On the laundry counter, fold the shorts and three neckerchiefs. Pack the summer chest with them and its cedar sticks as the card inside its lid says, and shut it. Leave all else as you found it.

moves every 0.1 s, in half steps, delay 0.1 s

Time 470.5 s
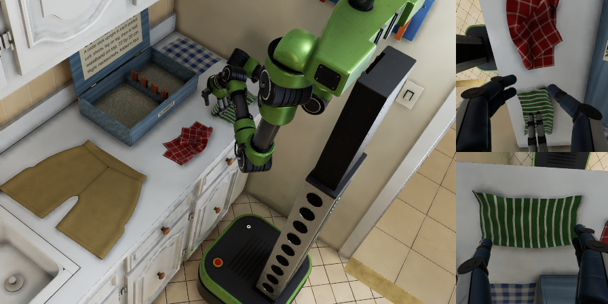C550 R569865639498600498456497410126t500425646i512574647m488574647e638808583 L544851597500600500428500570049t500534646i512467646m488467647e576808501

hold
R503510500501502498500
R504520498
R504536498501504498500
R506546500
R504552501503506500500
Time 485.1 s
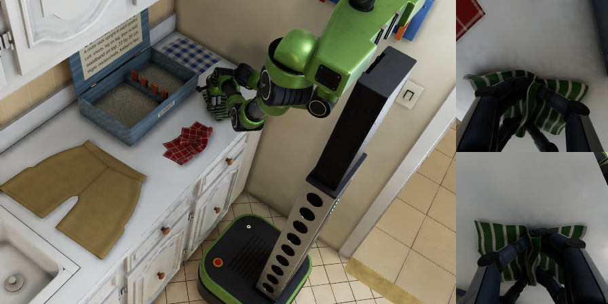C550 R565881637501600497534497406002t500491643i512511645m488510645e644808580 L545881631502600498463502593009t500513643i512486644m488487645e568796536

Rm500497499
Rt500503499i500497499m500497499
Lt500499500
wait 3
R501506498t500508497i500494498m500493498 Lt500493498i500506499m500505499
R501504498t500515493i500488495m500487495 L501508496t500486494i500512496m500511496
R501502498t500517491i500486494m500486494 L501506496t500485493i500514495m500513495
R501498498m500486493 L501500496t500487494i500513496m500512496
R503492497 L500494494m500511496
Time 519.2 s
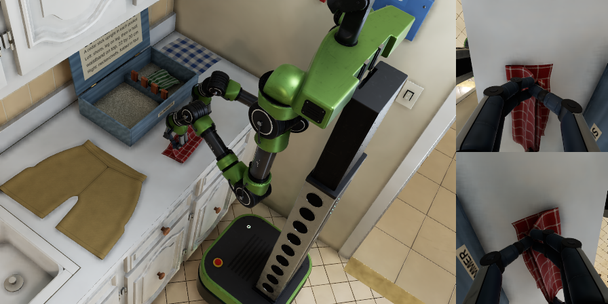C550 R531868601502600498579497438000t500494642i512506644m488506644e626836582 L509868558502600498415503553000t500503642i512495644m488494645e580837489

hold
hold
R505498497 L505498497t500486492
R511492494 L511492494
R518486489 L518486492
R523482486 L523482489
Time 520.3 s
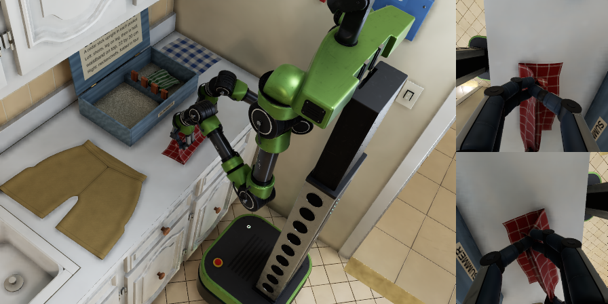C550 R538863597502600498579497438000t500494642i512506644m488506644e632837581 L516862554502600498415503553000t500502641i512495645m488494645e583837485

R533490484 L533492484
R533492484 L533492484
R533494484 L531494482
R533498484 L531498482
R533502484 L531502482
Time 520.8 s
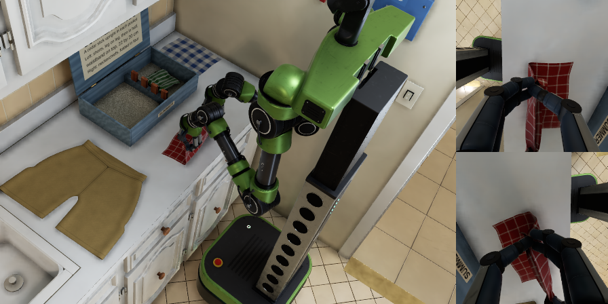C550 R545861593502600498579497438000t500494642i512506644m488506644e638837580 L523861550502600498415503553000t500502641i512495645m488494645e587836479

R533506484 L533506484
R532508485 L532508485
R527510487 L525510487
R519510490 L519510490
R507508495 L507508495
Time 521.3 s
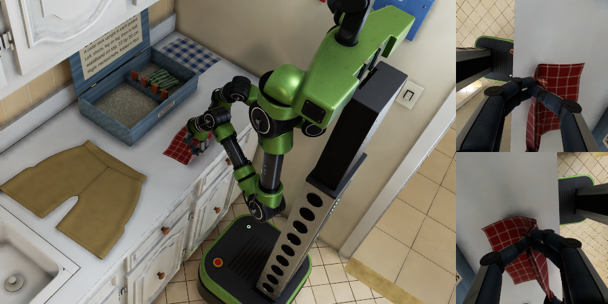C550 R551862590502600498579497438000t500494642i512506644m488506644e644837580 L529862547502600498415503553000t500502641i512495645m488494645e591835473

R495506503 L495506503
R482508508 L482508508
R474510514 L474510514
R470512516 L471512515
R470512516 L470512516
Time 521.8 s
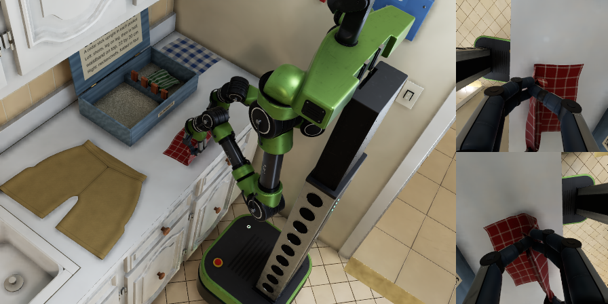C550 R548864592502600498579497438000t500494642i512506644m488506644e641837580 L526864549502600498415503553000t500502641i512495645m488494645e589835477

R471514515 L471514515
R474516514 L471516515
R474518514 L473518513
R474520514 L473520513
R475520513 L475522513
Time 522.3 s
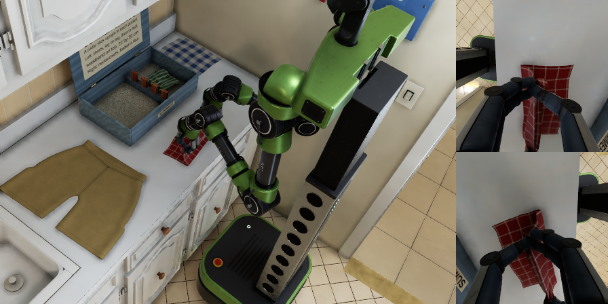C550 R541867595503600498579497438000t500494642i512506644m488506644e636837581 L519867552503600498415503553000t500502641i512495645m488494645e586836482

R475522513 L475522513
R475524513 L477522511
R477526511 L477524511
R479526511 L479526511
R479526511 L479528511
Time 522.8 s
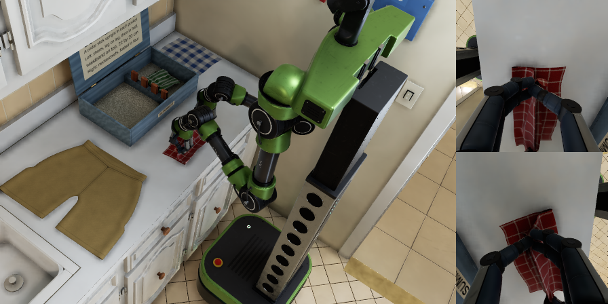C550 R536872598503600498579497438000t500494642i512506644m488506644e632837581 L514872555502600498415503553000t500502641i512495645m488494645e583837485

R481528510 L481528510
R482528508 L482528508
R485526508 L485524508
R489520506 L489520506
L495512503
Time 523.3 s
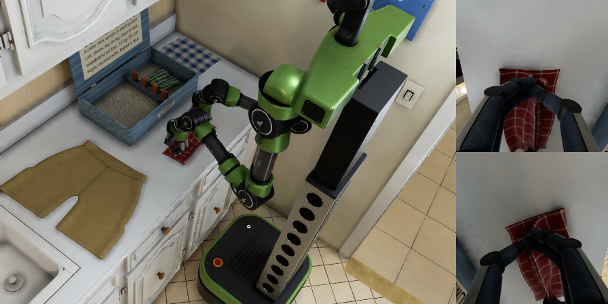C550 R532877600503600498579497438000t500494642i512506644m488506644e629836582 L510877557502600498415503553000t500502641i512495645m488494645e581837487

hold
hold
hold
R501502498t500513493i500490496m500489495 L501504498t500488494i500511494m500512494
R500504500t500504498i500498499m500497499 Lt500497499i500503498m500504498
Rt500491502i500509502m500508501 L500504500t500512503i500491501m500492501
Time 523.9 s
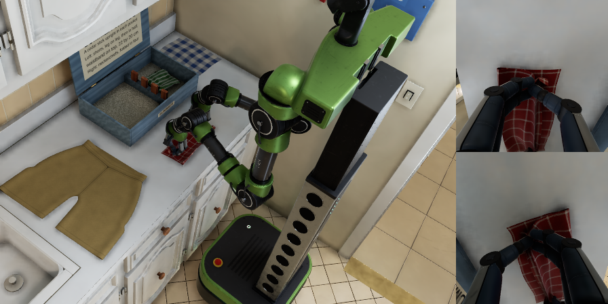C550 R531878600502600498579497438000t500494642i512506644m488506644e629836582 L509878558502600498415503553000t500503642i512495645m488494645e581837488

R499502502t500490503i500510502m500509502 L497504500t500512504i500491502
R496500502t500482503i500517502m500517502 L496502502t500522504i500483502m500483502
R496500502t500492502i500507502m500508502 L496500502t500508502i500493501m500493501
R496498502t500490501i500510501m500510501 L496498502t500511500i500489500m500489500
R497496503t500496500i500504500m500504500 L496494502t500502500i500496500m500497500
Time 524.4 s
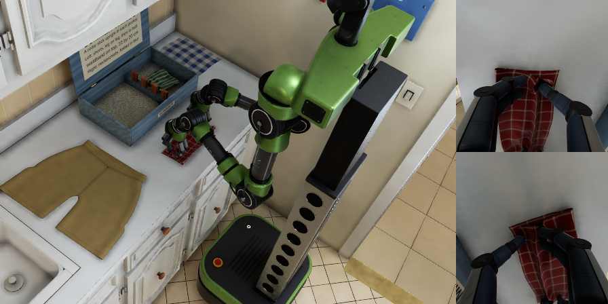C550 R530878601502600498579497438024t500479646i512520647m488520647e628836582 L508878558502600498415503553022t500521646i512481646m488481647e581837488

R497488503t500493500i500507500m500507500 L497488503t500508500i500492500m500492500
R496482502 L497482503t500505500
R497484500 L499484502
hold
hold
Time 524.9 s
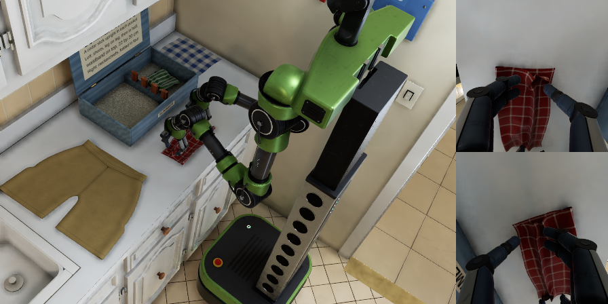C550 R530875601502600498579497438037t500472646i512526647m488527647e626836582 L508875558502600498415503553037t500528646i512474647m488473647e580837489

hold
hold
R503494500e501492498 L500494500e500492500
R503480500e501478498 L500480500e500478500
R501462498e500462500 L501462498e500462500
R501448498e500452500 L503448500e500452500
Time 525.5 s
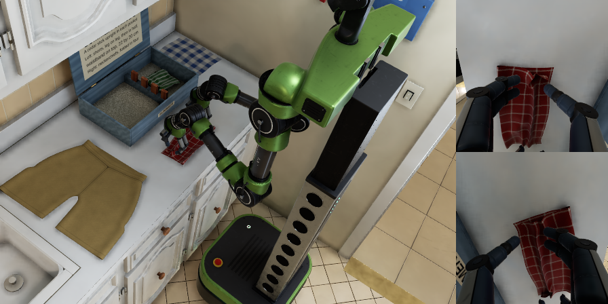C550 R530872601502600498579497438037t500472646i512526647m488527647e626833582 L508872558502600498415503553038t500528646i512473647m488473647e580834489

R501438498e497448500 L503438500e499448502
R501440498e497448500 L503440500e499448502
R500446500e500448500 L501446498e500448500
R500448500e500448500 L501448498e500448500
R503452500e500448500 L501452498e500448500
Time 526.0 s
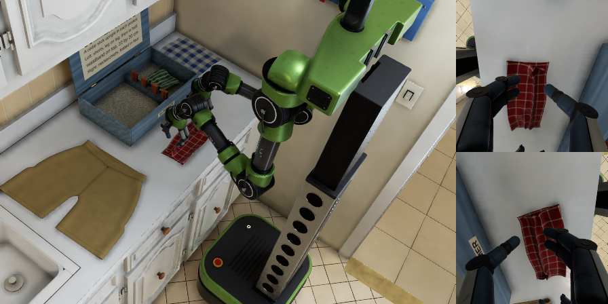C550 R530859601502600498579497438037t500472646i512526647m488527647e626821582 L508859558502600498415503553038t500528646i512473647m488473647e579823490

R503452500e503450500 L501452498e500448500
R503452500e503450500 L501452498e500450500
R501452498e500450500 L501452498e500450500
R501458498e503450500 L503458500e501450498
R501472498e503458500 L503472500e503458497
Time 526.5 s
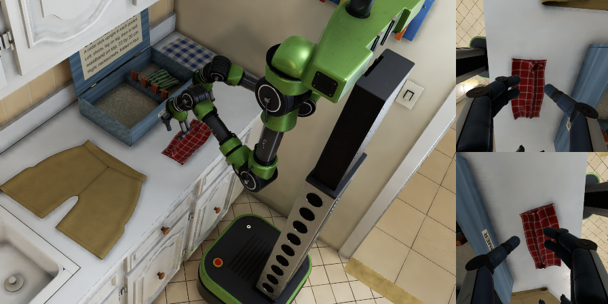C550 R530848601502600498579497438037t500472646i512526647m488527647e626810582 L508848558502600498415503553038t500528646i512473647m488473647e579812490

hold
hold
L500502500
R500500500 L500500500
hold
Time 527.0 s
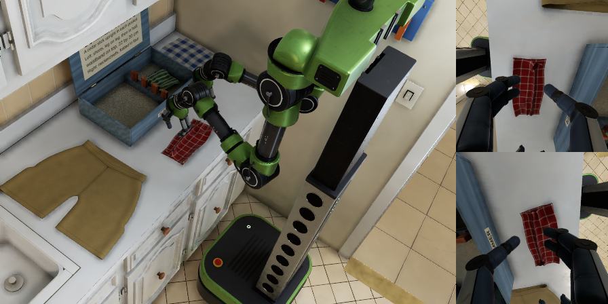C550 R530846601502600498579497438037t500472646i512526647m488527647e626807582 L508846558502600498415503553038t500528646i512473647m488473647e580808489

hold
R502504494500504500500t500499500i500502500m500501500 L498500493500498500500t500501500i500499500m500499500
R502506489502510501500t500496500i500504500m500504500 L492500485500496500500t500503500i500497500m500497500
R500510479502518501500i500504500 L486500474502494501500
R500514473500522500500i500503500 L481500467502492501500t500504500i500496500m500496500
R501516469500524500500t500496500i500504500m500504500 L479502463500490500500
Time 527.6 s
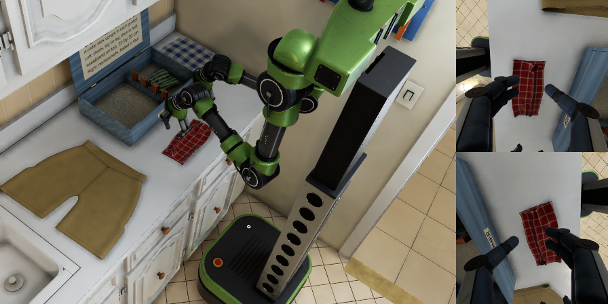C550 R530847599502600499574498433044t500469646i512530647m488530647e626807581 L506846556502600498414503551042t500530646i512471647m488471647e581808489

R501516469500524500500i500504500m500504500 L478502462500490500500t500504500i500496500m500496500
R502516470500526500500t500495500i500506500m500506500 L476500460500490500500
R501516472500526500500t500497500i500504500m500504500 L476500460500490500500t500504500i500496500m500496500
R502516473500526500500t500494500i500506500m500506500 L476500460500488500500
R501516474502526501500t500496500i500503500m500503500 L478500462500490500500t500504500i500496500m500496500
